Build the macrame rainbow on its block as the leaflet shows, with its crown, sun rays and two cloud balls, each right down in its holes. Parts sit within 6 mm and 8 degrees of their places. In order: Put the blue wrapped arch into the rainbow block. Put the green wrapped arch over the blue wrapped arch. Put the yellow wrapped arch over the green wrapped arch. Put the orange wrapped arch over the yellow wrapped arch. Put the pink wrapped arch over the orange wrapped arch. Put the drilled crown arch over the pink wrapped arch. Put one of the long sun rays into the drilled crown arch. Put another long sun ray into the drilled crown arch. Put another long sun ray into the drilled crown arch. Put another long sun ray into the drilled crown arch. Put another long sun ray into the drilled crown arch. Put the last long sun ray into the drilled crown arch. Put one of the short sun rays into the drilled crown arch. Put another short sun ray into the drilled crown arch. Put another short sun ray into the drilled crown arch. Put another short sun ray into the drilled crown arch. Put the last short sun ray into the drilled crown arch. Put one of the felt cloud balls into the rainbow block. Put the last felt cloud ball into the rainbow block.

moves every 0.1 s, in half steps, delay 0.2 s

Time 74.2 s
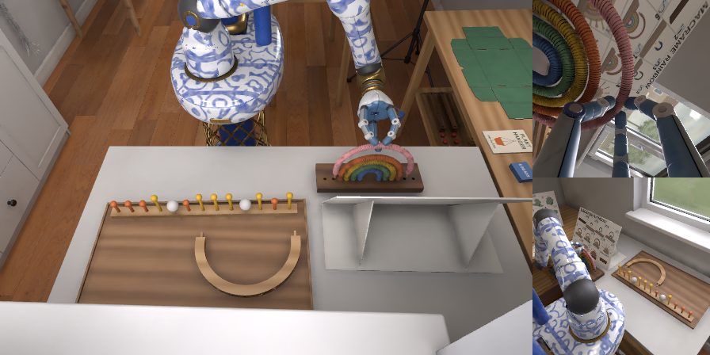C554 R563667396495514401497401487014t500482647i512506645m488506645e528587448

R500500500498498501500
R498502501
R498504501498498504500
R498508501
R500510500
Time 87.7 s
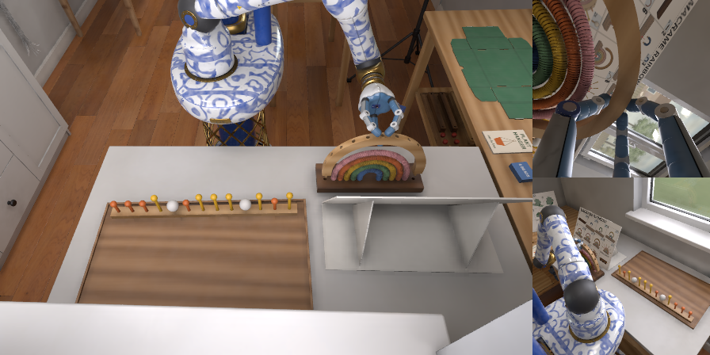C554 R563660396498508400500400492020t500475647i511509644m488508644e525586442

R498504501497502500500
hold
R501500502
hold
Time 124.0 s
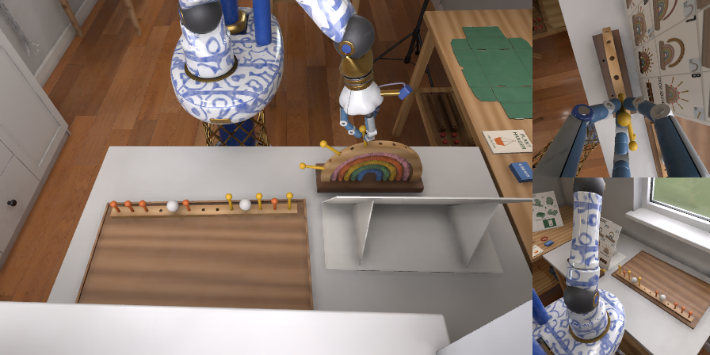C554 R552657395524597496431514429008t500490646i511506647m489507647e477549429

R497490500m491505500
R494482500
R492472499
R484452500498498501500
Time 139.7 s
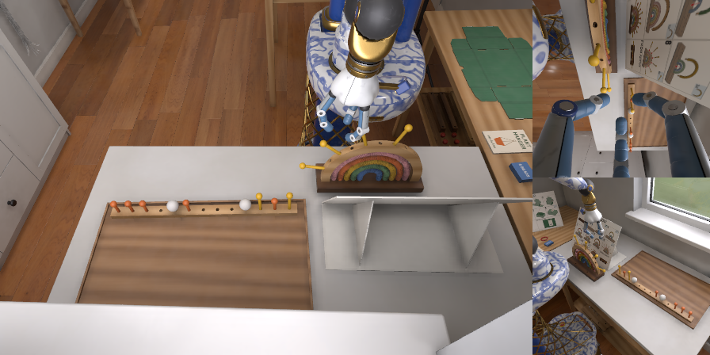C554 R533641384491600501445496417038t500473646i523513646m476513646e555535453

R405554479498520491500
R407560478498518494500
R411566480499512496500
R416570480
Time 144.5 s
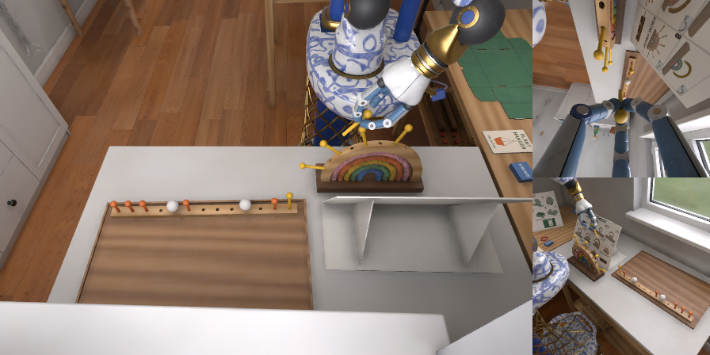C554 R548631383444583504467482407003t500490646i508504646m492505646e563536448

R618502520507488520500
R615514519507488518500e552526447
R612526519505494512500
R608536520
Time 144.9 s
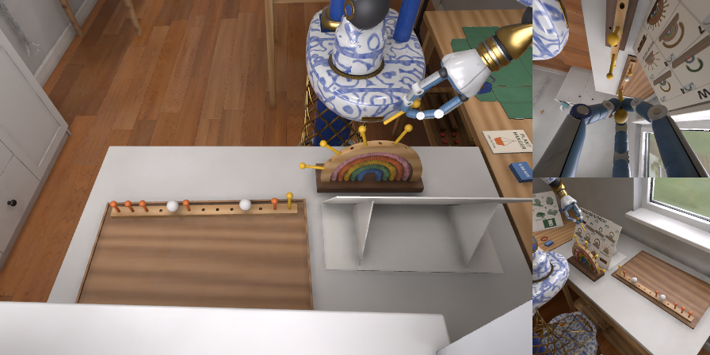C554 R572629387432573502479482404003t500490646i508504646m492505646e572539442

R602550520
R594562519502500499500
R580578518
R563590517
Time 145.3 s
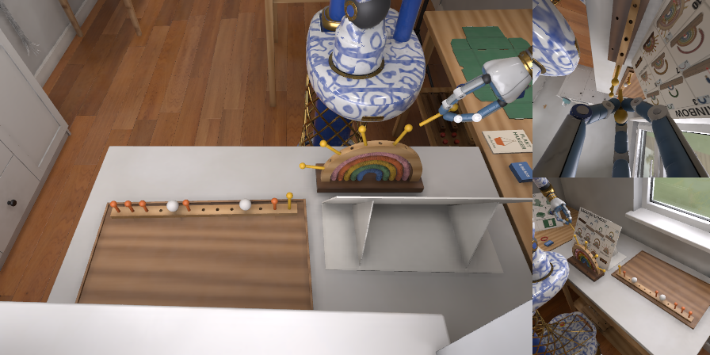C554 R594638391429570501481483403003t500490646i508504646m492505646e584546432

R530590513
R502580509
R483558504
R482534500
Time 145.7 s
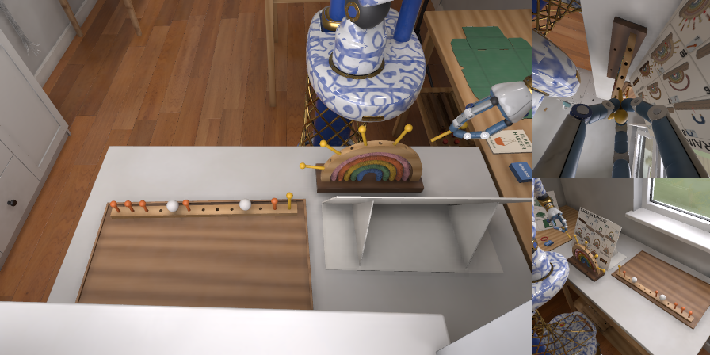C554 R604655394428570502481483403003t500490646i508504646m492505646e596556424

R487514501
hold
hold
R500500500
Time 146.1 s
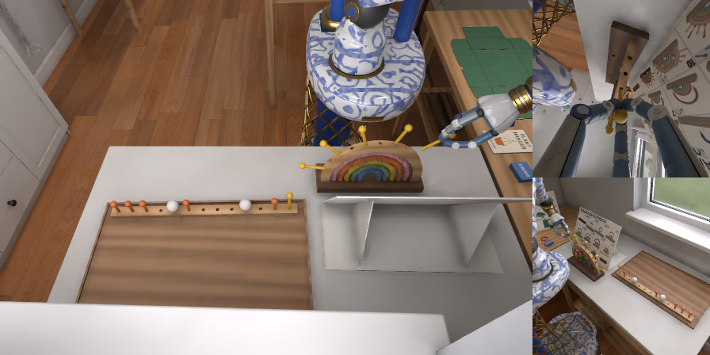C554 R601662394429570502481483403003t500490646i508504646m492505646e597559422

hold
R496502498
R492504497
R492506497
R493506498
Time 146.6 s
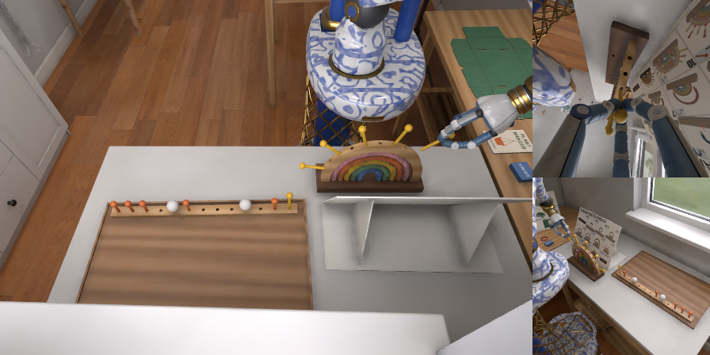C554 R601662394429571502481483403003t500490646i508504646m492505646e597559421

R492506499
R492508499
R492508499
R493506501
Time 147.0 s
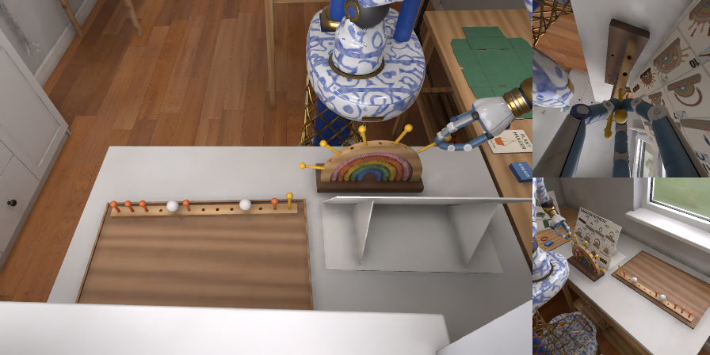C554 R599664394429571502481483403003t500490646i508504646m492505646e596559421

R493506501
R493508501
R492508499
R492506499
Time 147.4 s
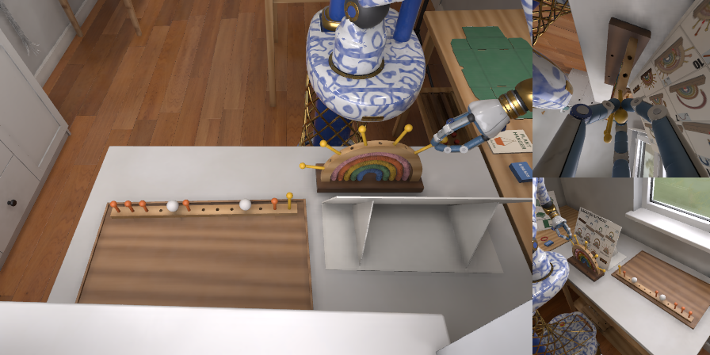C554 R598665394429571502481483403003t500490646i508504646m492505646e596559420

R493506501
R493508501
hold
hold
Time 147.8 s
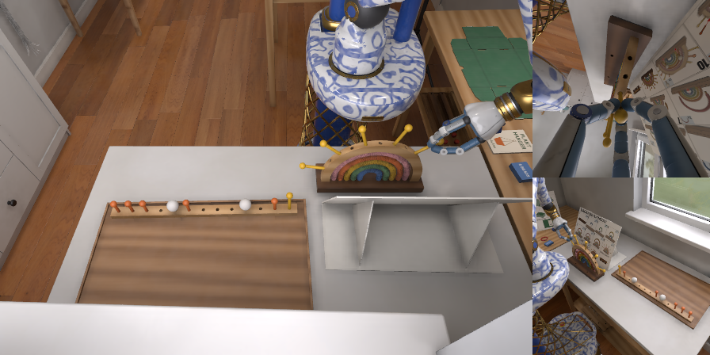C554 R596667394429571502481483403003t500490646i508504646m492505646e596560420

hold
Rt500504498i495497497m504497497
R500500500503498500500t500501500i499500500m501500500
Rt500499500i501500500m499500500
Rt500498500i501501500m499501500
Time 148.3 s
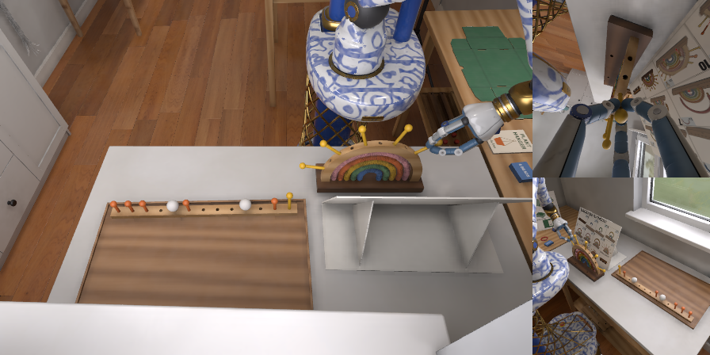C554 R596667394429571502481483403003t500490646i508505646m492505646e596560420

Rt500498499i502501499m498501499
Rt500497500i502501500m498501500
Rt500492500i508504500m492504500
R500498500t500487500i512507500m488507500
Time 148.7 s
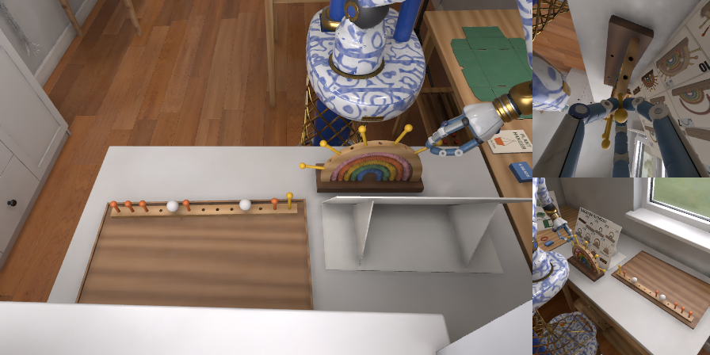C554 R596667394429570502482484403007t500487646i510506647m490506646e596560420

R503496500t500489500i511507500m489507500
R506494500
R511488501
R520478499
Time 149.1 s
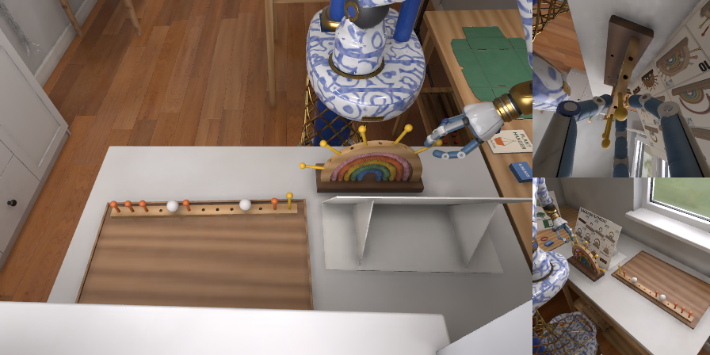C554 R596667394429570502482484403031t500475646i520511646m480511646e596560420

R536460498499500498500
R544444499499502496500
R530432495498504491500e475472519
R502428490498504489500
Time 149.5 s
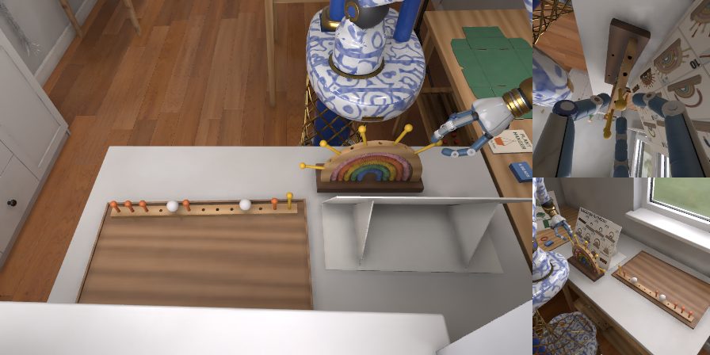C554 R600662393429571502482484403037t500473646i523514647m477514646e596559421

R463428485498506486500
R432432480498506483500
R408446477497506481500
R397460476497506481500
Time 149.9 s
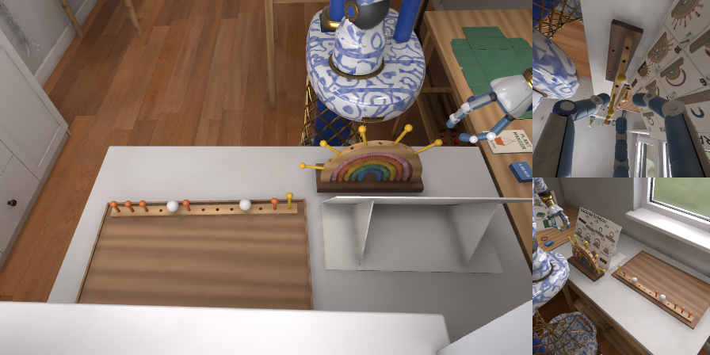C554 R602648392436577502478484404038t500473646i523514647m477514646e588550427

R390476477497508481500
R387488477497508481500
R387498477496506483500
R388506478496506483500
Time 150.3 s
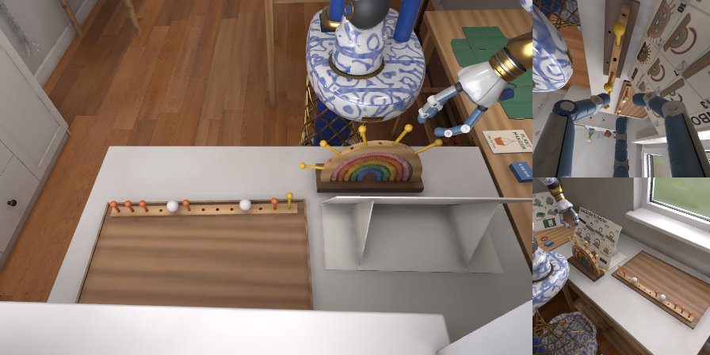C554 R578639386450586504470486406038t500473646i523514647m477514646e569539441

R388514481497506481500
R388522481497506481500
R391530481497506481500
R394538481496506483500
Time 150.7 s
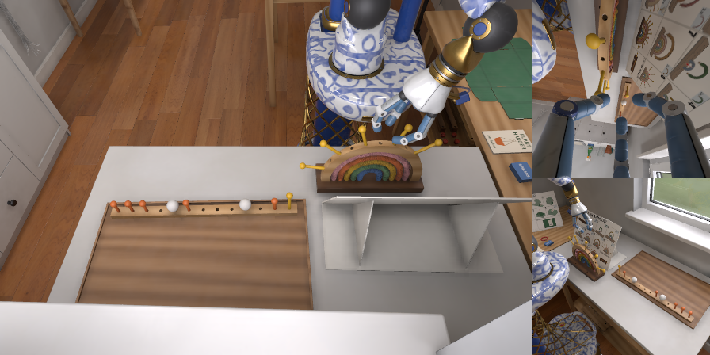C554 R557641382461592504464489407038t500473646i523514647m477514646e563537445

R396546481496506483500
R399552482496506483500
R403560483494506481500
R409568484496506480500
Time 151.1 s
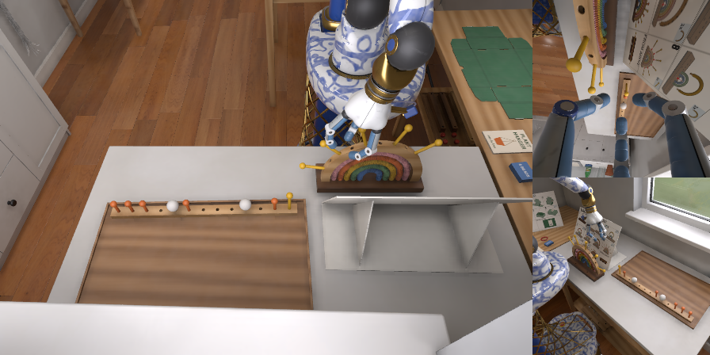C554 R535649378474597504458492409038t500473646i523514647m477514646e556538441

R416576486497506481500
R427584486496506483500
R447586491496506483500
R464580495495506486500
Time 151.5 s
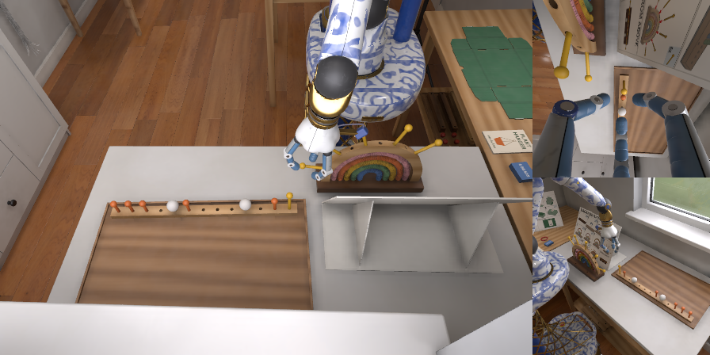C554 R514665375490600502453497412038t500473646i523514647m477514646e540547427

R483562496496502490500
R496540498
R502518499499500498500
hold
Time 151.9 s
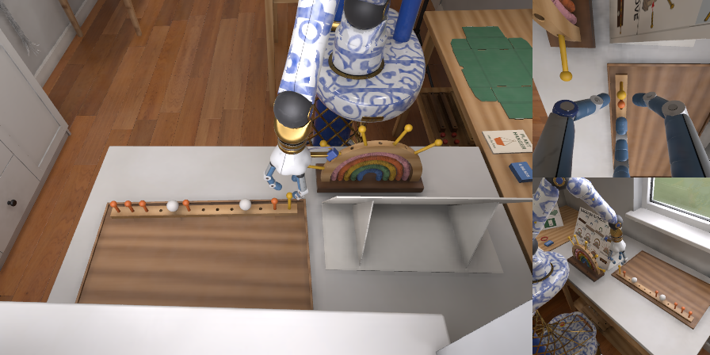C554 R507679374500600500450500414038t500473646i523514647m477514646e531554421

hold
hold
R500516500t500505500i496497500m504497500
R497534500
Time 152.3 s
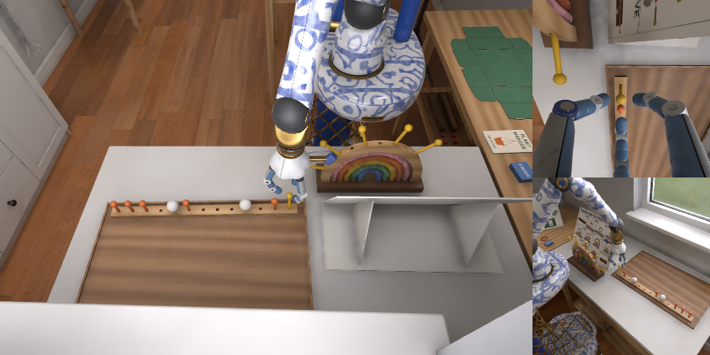C554 R508682374500600500450500414038t500473646i523514647m477514646e530556420

R497544500t500505500i496497500
R500542500t500505500i496497500m504498500
R501534502t500505500i496498500m504498500
R500524500t500505500i495498500m504498500
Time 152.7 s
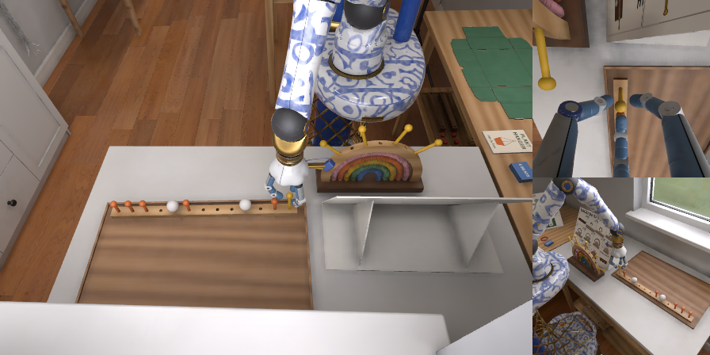C554 R507689374500600500450500414028t500479646i519511647m481511646e528559417

Rt500505500i495498500m504498500
Rt500505500i495497500m504498500
Rt500505500i495497500m504497500
Rt500505500i495497500m504497500
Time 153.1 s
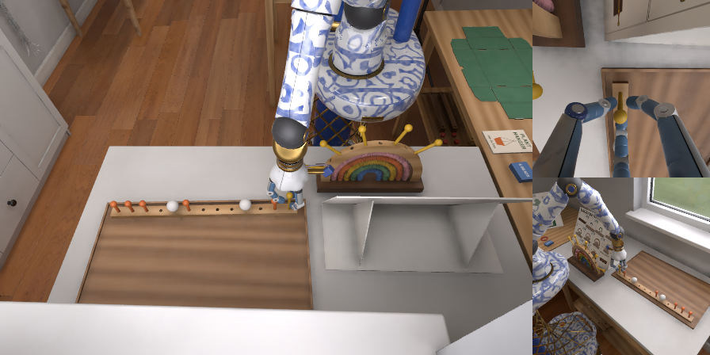C554 R507693373500600500450500414016t500485647i514508647m485509647e526562414

Rt500505500i495497500m504497500
Rt500505500i495497500m505498500
Rt500501500i498499499m502499499
Rt500503497i494496495m506497496
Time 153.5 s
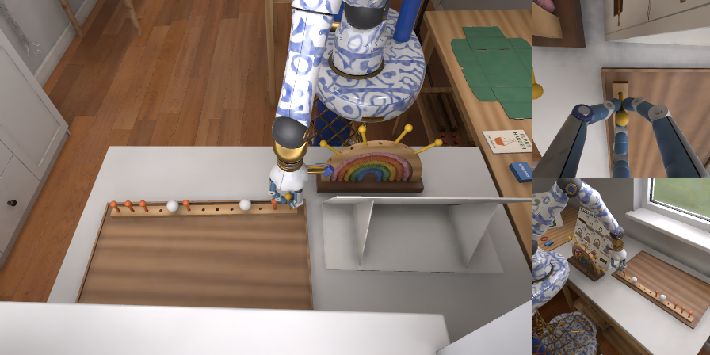C554 R507693374500600500450500414005t500491647i509505648m489506647e527562414

R500488500t500507496i490494493m510494494e497492508
R501472502t500507496m510494494e502482517
R506446500e515468529
R514424501501500502500e530456538
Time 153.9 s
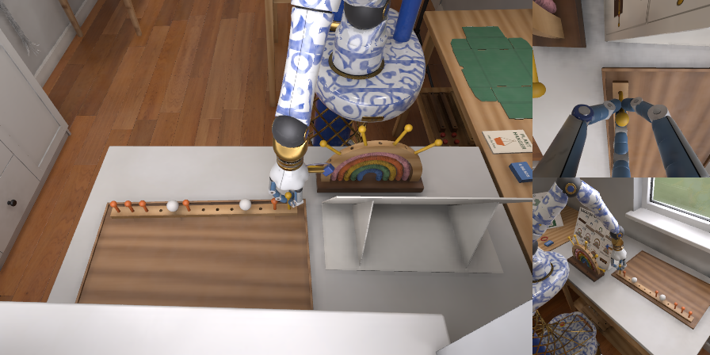C554 R507691374500600500450500414003t500492646i508504646m490505646e526562415

R537412500504496507500m509495495
R564414500508488512500i490496495
R587424499510484518500
R599434501513480524500
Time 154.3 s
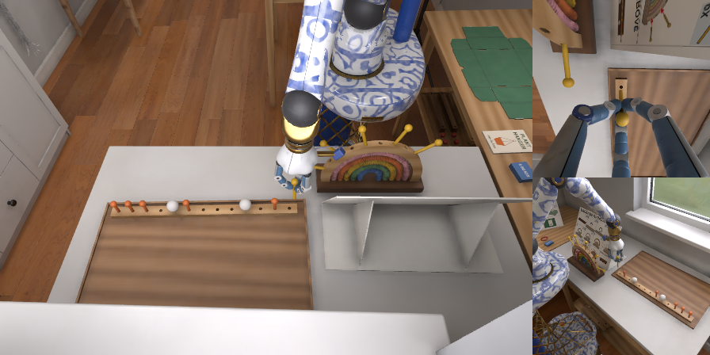C554 R513675374496600501452499412003t500492646i508504646m490505646e533553422

R605444502512478526500
R609452503512480526500
R610460505511482528500
R613466505509482529500
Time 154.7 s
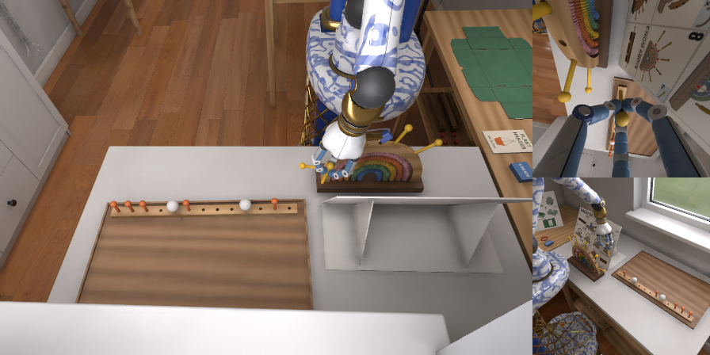C554 R533662374479598507465499406003t500492646i508504646m490505646e551545428

R614470507509482529500
R616476508508484527500
R617482510507484529500
R617488512505486530500
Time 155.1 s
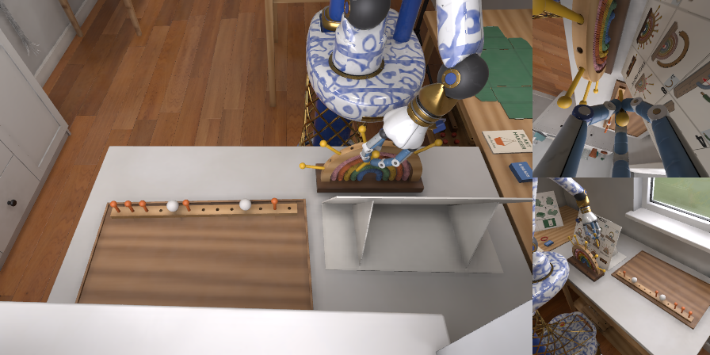C554 R556654375458590509478499402003t500492646i508504646m490505646e566544430

R617496512505488530500
R617502515505488530500
R616512518505490530500
R615520519503490531500e592570468
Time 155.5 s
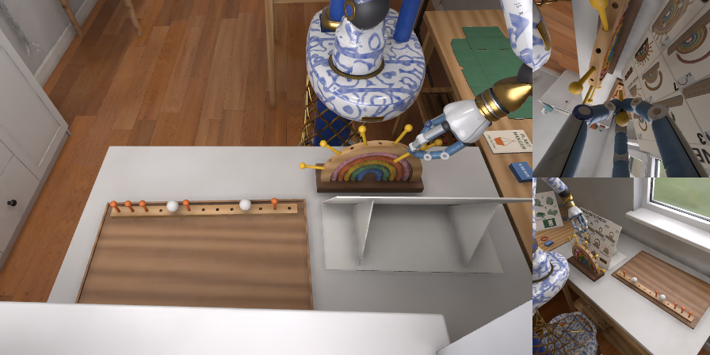C554 R580652378438579506488499401003t500492646i508504646m490505646e581549426

R609532522503492531500
R605544526502494533500
R596560531502494533500
R584574533502496533500
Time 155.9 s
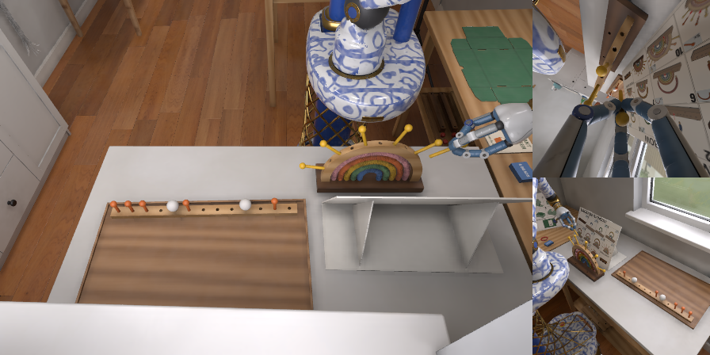C554 R603656382422562503495500400003t500492646i508504646m490505646e600563420

R561590537502498533500
R537600537502498533500
R509598532502498530500
R485584526501500526500
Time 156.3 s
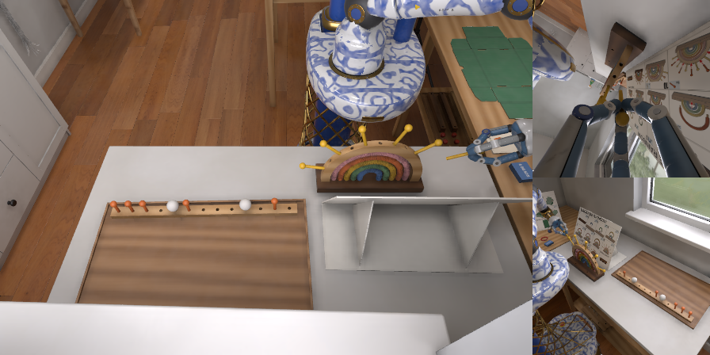C554 R619671389409541502498500400003t500492646i508504646m490505646e621589419

R473554515500500516500
R473526505
R480510501501500502500
R492502499
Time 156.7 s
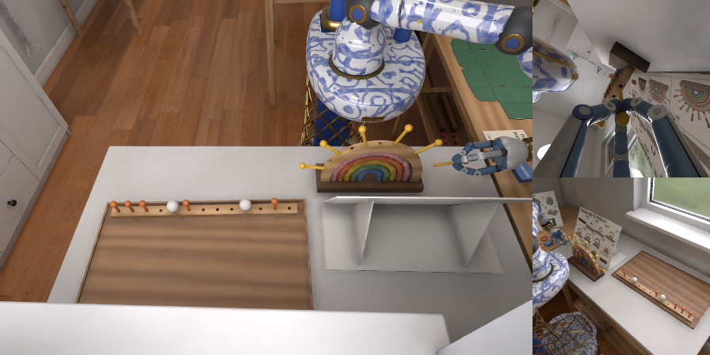C554 R617685393403526501499500400003t500492646i508504646m490505646e628610421

hold
hold
hold
R496500501500498500500i490497495
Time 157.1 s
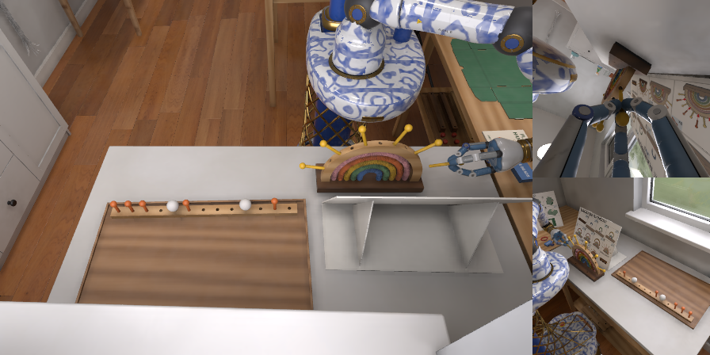C554 R615686393403525502498500400003t500492646i508504646m490505646e628610420

R490500501498496501500
R487502501
R490502501
R490502501
R490502501
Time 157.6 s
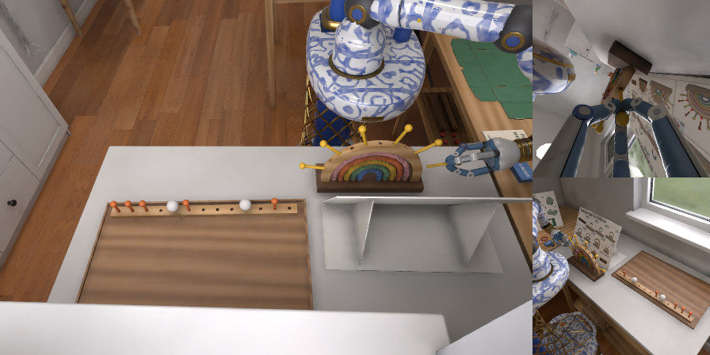C554 R613686394403525500500500400003t500492646i508505646m490505646e628609420

R489502499
R489504499
R489504499
R490502501
